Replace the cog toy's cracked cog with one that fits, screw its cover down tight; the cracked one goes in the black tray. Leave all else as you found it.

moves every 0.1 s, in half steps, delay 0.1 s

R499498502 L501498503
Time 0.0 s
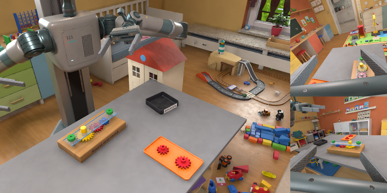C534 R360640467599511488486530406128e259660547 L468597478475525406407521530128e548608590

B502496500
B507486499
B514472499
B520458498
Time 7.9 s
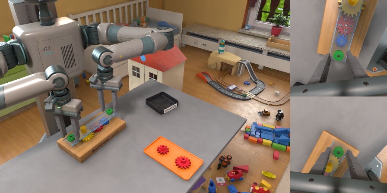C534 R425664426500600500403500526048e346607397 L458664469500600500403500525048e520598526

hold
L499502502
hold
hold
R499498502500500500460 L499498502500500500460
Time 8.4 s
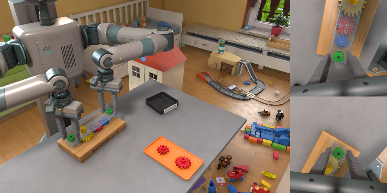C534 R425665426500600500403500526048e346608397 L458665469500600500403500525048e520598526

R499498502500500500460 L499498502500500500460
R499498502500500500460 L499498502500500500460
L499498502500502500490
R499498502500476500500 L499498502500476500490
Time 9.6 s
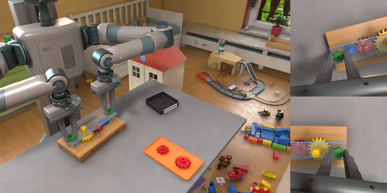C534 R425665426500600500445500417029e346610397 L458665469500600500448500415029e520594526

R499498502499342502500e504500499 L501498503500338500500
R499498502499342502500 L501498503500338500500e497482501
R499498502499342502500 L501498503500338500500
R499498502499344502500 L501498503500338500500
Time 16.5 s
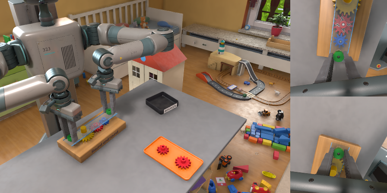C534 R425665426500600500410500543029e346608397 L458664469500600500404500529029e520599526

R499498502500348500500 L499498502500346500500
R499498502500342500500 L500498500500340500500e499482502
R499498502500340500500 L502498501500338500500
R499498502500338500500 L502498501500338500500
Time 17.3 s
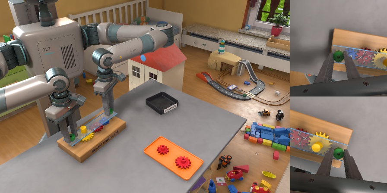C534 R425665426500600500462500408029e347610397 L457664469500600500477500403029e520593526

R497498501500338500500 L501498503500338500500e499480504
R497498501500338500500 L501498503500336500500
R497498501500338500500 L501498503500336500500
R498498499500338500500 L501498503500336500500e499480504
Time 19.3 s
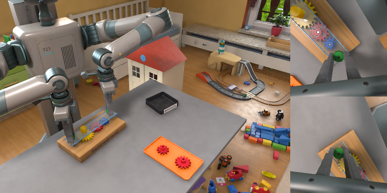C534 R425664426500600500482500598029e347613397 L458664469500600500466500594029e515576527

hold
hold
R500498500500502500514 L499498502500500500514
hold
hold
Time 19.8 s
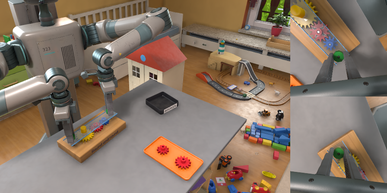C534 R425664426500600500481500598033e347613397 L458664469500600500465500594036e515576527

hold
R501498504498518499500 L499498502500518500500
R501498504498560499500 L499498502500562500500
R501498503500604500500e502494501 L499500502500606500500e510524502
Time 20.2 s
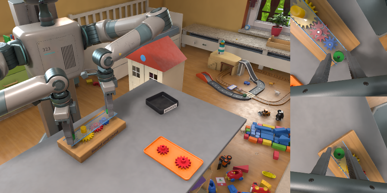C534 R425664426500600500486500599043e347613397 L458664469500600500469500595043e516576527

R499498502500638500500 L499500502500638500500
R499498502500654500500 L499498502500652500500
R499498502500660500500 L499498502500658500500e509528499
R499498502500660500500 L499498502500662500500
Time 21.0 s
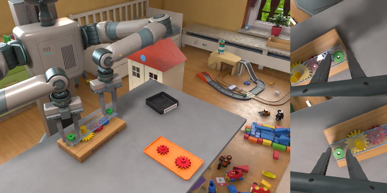C534 R425664426500600500596500529043e347612397 L458664469500600500589500545043e518584527

R499498502500662500500 L499498502500662500500
R499496502500662500500 L499498502500662500500
R499498502500662500500 L499498502500662500500e505526498
R499498502500662500500 L499500502500662500500
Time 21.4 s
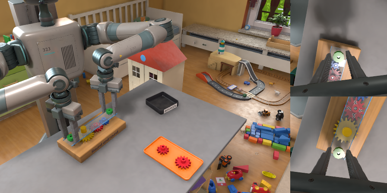C534 R425664426500600500579500439043e347611397 L458664469500600500589500453043e519589527

R499498502498662499500 L499498502498662499500
R499498502498662499500e500492500 L499500502498662499500e503518499
R499498502498662499500 L499498502498662499500
R499498502500662500500 L501498503500662500500
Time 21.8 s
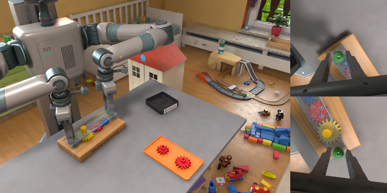C534 R425664426500600500518500402043e347610397 L458664469500600500534500406043e519591527

R499498502500662500500 L499498502500662500500
R499498502500662500500 L499498502500662500500
R499498502500662500500 L499498502500662500500e503518499
R499498502498662499500 L499498502500662500500
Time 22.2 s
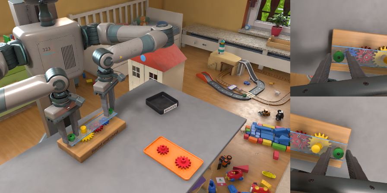C534 R425664426500600500438500422043e346609397 L458664469500600500452500412043e520594527

R499498502498662499500e500490500 L499498502500662500500e501512498
R499498502498662499500 L499500502500662500500
R499498502500662500500 L499500502500662500500
R499498502500644500500 L499500502500644500500
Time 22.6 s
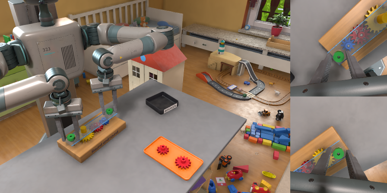C534 R425664426500600500400500505043e346608397 L458664469500600500401500488043e520597526

R499498502500600500500 L499498502498602499500
R499498502500556500500
hold
hold
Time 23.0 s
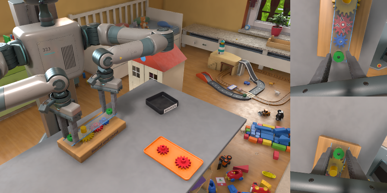C534 R425664426500600500415500553043e346607397 L458664469500600500408500539043e520599526

hold
hold
R499498502500500500460 L499498502500500500460
R499498502500500500460 L499498502500500500460
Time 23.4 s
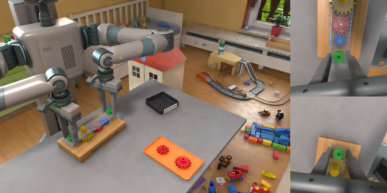C534 R425664426500600500417500556032e346607397 L458664469500600500409500542032e520599526

R501498503500500500468 L499498502500500500468
R501498503
R501498503500482500500 L499498502500482500500
R501498503500438500500 L499498502500440500500
R501498503500394500500 L499498502500394500500e501488503
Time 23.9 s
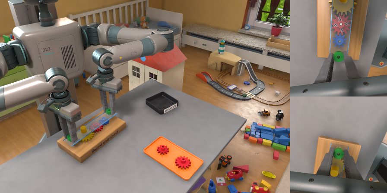C534 R425664426500600500417500555029e346607397 L458664469500600500409500541029e520599526

R501498503500362500500 L499498502499362502500
R499498502500346500500e500500500 L499498502499346502500
R499498502500340500500 L499498502499342502500
R499498502500338500500 L499498502499338502500e501482504
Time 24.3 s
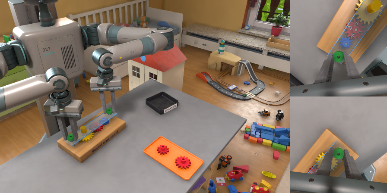C534 R425664426500600500401500488029e346608397 L458664469500600500404500472029e520596526

R499498502500338500500 L501498503499338502500
R499498502500338500500 L501498503499338502500
R499498502500338500500 L501498503500338500500e501482504
R499498502500338500500 L501498503500338500500
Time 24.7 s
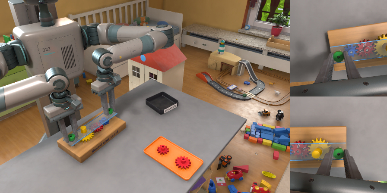C534 R425664426500600500435500424029e346608397 L458664469500600500448500415029e520594526

R497498501500338500500 L501498503500338500500
R497498501500338500500 L501498503500338500500e499480504
R497498501500338500500 L501498503500338500500
R497498501500338500500 L501498503500338500500
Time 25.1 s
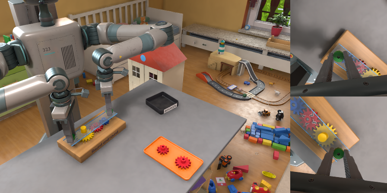C534 R425664426500600500524500403029e347610397 L457664469500600500539500408029e519590527

R497498501500338500500e502502501 L501498503500338500500
R498498499500338500500 L501498504500338500500
R498498499500338500500 L501498504500338500500e495474502
R498498499500338500500 L501498504500338500500
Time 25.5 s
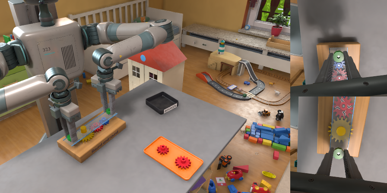C534 R425664426500600500588500453029e347610397 L458664469500600500595500468029e519587527

R498498499500338500500 L501498504500338500500
R498498499500338500500 L501498504500338500500
R500498500500338500500 L501498504500338500500e493472502
R500498500500338500500 L501498504500338500500
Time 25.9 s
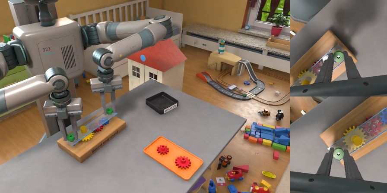C534 R425664426500600500594500535029e347612397 L458664469500600500587500550029e518583527

R500498500500338500500 L499498504500338500500
R500498500500338500500e500500500 L499498504500338500500
R500498500500338500500 L499498504500338500500
R500498500500356500500 L499498504500356500500
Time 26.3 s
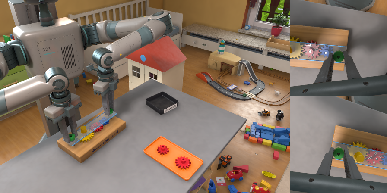C534 R425664426500600500545500589029e347612397 L458664469500600500531500595029e517580528

R502498501500398500500 L499498504500398500500
hold
hold
hold
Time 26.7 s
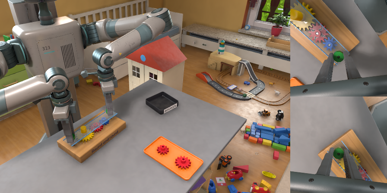C534 R425664426500600500485500599029e347612397 L458664469500600500469500595029e516576527

hold
hold
R502498501500500500514 L499498502500500500514
hold
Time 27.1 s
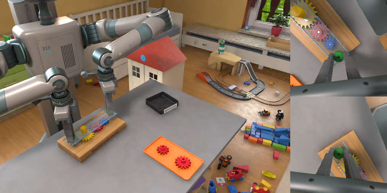C534 R425664426500600500481500598029e347612397 L458664469500600500466500594029e516576527

L499498502
hold
R499498504498518499500 L499498502500518500500
R499498504498562499500e496476499 L499498502500562500500
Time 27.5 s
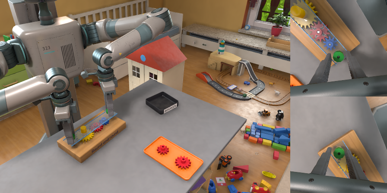C534 R425664426500600500481500598043e347612397 L458664469500600500466500594043e516576527

R499498502498606499500e494470498 L499498502500606500500
R499496502500638500500 L499498502500638500500
R499498502500654500500 L499500502500654500500
R499498502500660500500e500490500 L499500502500660500500e507528498
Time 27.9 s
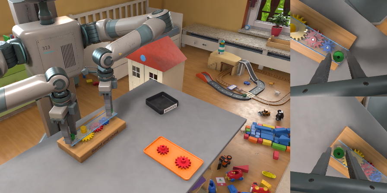C534 R425664426500600500522500597043e346609397 L458664469500600500506500600043e517578527

R499498502500662500500 L499500502500662500500
R499498502500662500500 L499498502500662500500
R499498502500662500500 L499498502500662500500
R499498502500662500500 L499498502500662500500
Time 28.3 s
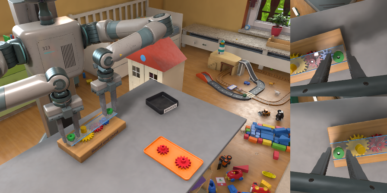C534 R425664426500600500587500549043e346607397 L458664469500600500578500562043e518582527

R499498502500662500500e498494499 L499498502498662499500e503524497
R499498502498662499500 L499498502498662499500
R499498502498662499500 L499498502498662499500
R499498502498662499500 L499500502500662500500
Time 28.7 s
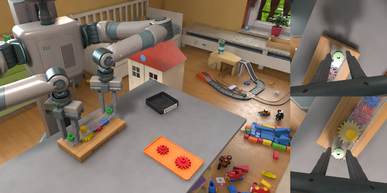C534 R425664426500600500594500467043e346606397 L458664469500600500598500483043e519586527

R499498502500662500500 L499500502500662500500e503524497
R499498502500662500500 L501500503501662498500
R499498502500662500500e498492499 L499498502498662499500e501514498
R499498502498662499500 L499498502498662499500
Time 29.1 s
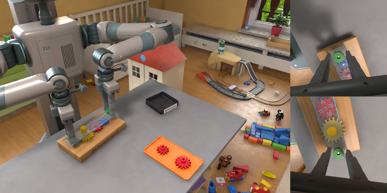C534 R425664426500600500538500408043e346606397 L458664469500600500552501415043e519590527

R499498502498662499500 L499498502498662499500
R499498502498662499500 L501498503500662500500
R499498502500662500500 L499498502500662500500
R499498502500662500500e500492500 L499498502500662500500e503518499
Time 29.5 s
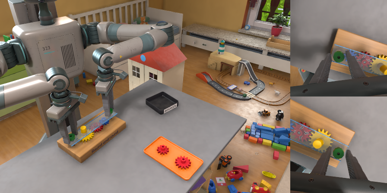C534 R425664426500600500456500410043e346605397 L458664469500600500471500404043e520593527

R499498502500662500500 L499498502500662500500
R499498502498662499500 L499498502498662499500
R499498502498662499500 L499498502498662499500
R499498502498662499500 L499498502500662500500e501514498
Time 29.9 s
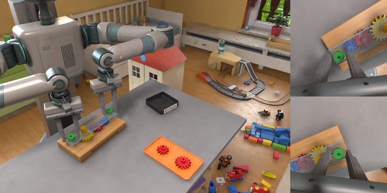C534 R425664426500600500401500484043e346603397 L458664469500600500405500468043e520596526

R499498502500644500500 L499500502500644500500
R499498502500602500500 L499500502500600500500
L499498502500556500500
L499498502
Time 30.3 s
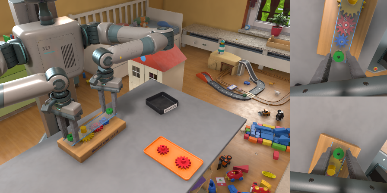C534 R425664426500600500414500551043e345603397 L458664469500600500407500537043e520597526

hold
hold
hold
R499498502500500500460 L499498502500500500460
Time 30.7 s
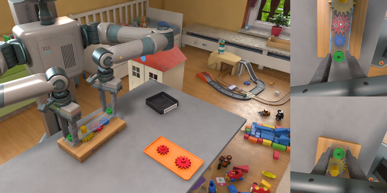C534 R425664426500600500417500556043e346603397 L458664469500600500409500542043e520597526

R499498502500500500460 L499498502500500500460
R499498502500500500490 L499498502500500500465
R499498502500500500490
R499498502500482500490 L499498502500482500500
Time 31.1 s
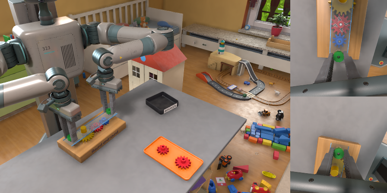C534 R425664426500600500417500556029e346603397 L458664469500600500409500542029e520597526

R499498502500440500500e500496500 L499498502500440500500
R499498502500394500500 L499498502500394500500
R499498502500362500500 L499498502500362500500
R499498502500346500500 L499498502500346500500e499484502
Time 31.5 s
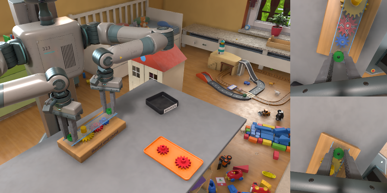C534 R425664426500600500402500519029e346603397 L458664469500600500400500503029e520597526

R499498502500340500500 L501498503500340500500
R499498502500338500500 L501498503500338500500
R499498502500338500500 L501498503500338500500
R499498502500338500500 L501498503500338500500e499486502
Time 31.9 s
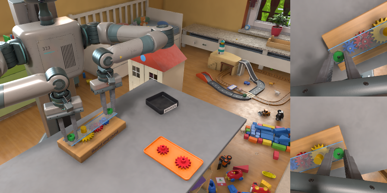C534 R425664426500600500420500440029e346604397 L458664469500600500431500428029e520594526

R499498502500338500500 L501498503500338500500
R499498502500338500500e500502500 L501498503500338500500
R497498501500338500500 L501498503500338500500e496478501
R497498501500338500500 L501498503500338500500
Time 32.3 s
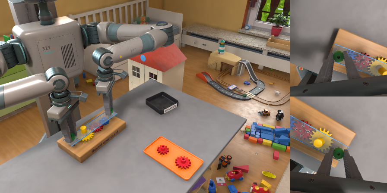C534 R425664426500600500482500402029e346605397 L458664469500600500497500400029e520592527

R497498501500338500500 L501498503500336500500
R497498501499338502500 L501498503500336500500
R497498501499338502500 L501498503500336500500
R497498501499338502500 L501498504500338500500e496480501
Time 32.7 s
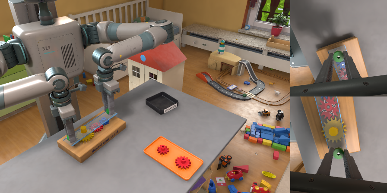C534 R425664426500600500561500421029e346605397 L458664469500600500574500432029e519589527

R498498499500338500500 L501498504500338500500
R498498499500338500500 L501498504500338500500
R498498499500338500500 L501498504500338500500e494476500
R498498499500338500500 L501498504500338500500
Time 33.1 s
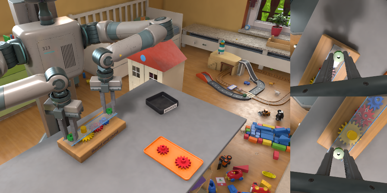C534 R425664426500600500600500494029e346607397 L458664469500600500599500510029e519586527

R500498500500338500500e504502499 L501498504500338500500
R500498500498338499500 L501498504500338500500
R500498500498338499500 L501498504500338500500e493474502
R500498500498338499500 L499498504500338500500
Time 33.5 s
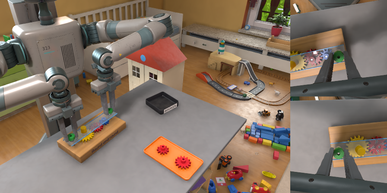C534 R425664426500600500571500570029e346608397 L458664469500600500558500581029e518582527

R500498500500338500500 L499498504500338500500
R500498500500356500500 L499498504500354500500e492476499
R500498500498400499500 L499498504500398500500
R500498500498444499500
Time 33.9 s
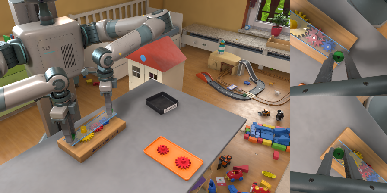C534 R425664426500600500498500600029e346609397 L458664469500600500481500598029e516578527

hold
L499498502500492500500
hold
hold
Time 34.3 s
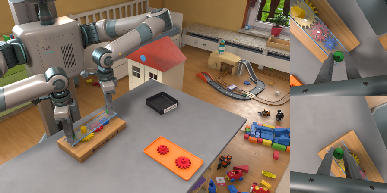C534 R425664426500600500482500598029e346609397 L458664469500600500465500594029e516576527

hold
R501498503500500500514 L499498502500500500514
hold
hold
R499498502
